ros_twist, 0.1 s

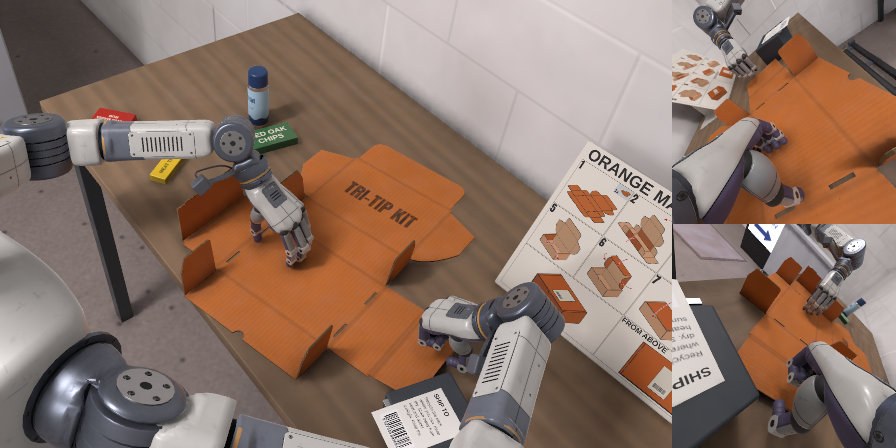R 524 -389 845, 0 3 -100, 8 100 3, 12, tips 16 16 107, 21 42 63, 6 43 74, -10 40 66, -22 39 60. L 560 -43 838, 0 -1 -100, 9 100 -1, 68, tips 15 -3 124, 21 -86 125, 4 -86 125, -13 -86 122, -28 -88 109. Base. Camera -109 -531 1798, 60 33 -73, 54 -84 7

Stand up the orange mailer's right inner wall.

right_twist: {linear: {x: 0.000, y: -0.014, z: -0.038}, angular: {x: 0.09, y: -0.02, z: 0.00}}
right_gripper: {position: 0.012}
right_thumb: {thumb_x: 0.000, thumb_y: 0.000, thumb_z: 0.000}
right_index: {index_x: 0.000, index_y: 0.000, index_z: 0.000}
right_middle: {middle_x: 0.000, middle_y: 0.000, middle_z: 0.000}
right_ring: {ring_x: 0.000, ring_y: 0.000, ring_z: 0.000}
right_little: {little_x: 0.000, little_y: 0.000, little_z: 0.000}
left_twist: {linear: {x: 0.000, y: 0.006, z: -0.012}, angular: {x: 0.00, y: 0.00, z: 0.00}}
left_gripper: {position: 0.069}
left_thumb: {thumb_x: -0.001, thumb_y: 0.022, thumb_z: 0.000}
left_index: {index_x: 0.000, index_y: -0.016, index_z: 0.000}
left_middle: {middle_x: -0.004, middle_y: -0.021, middle_z: -0.001}
left_ring: {ring_x: 0.000, ring_y: -0.021, ring_z: 0.000}
left_little: {little_x: 0.000, little_y: -0.015, little_z: -0.005}
cmd_vel: {linear: {x: 0.000, y: 0.000}, angular: {z: 0.00}}
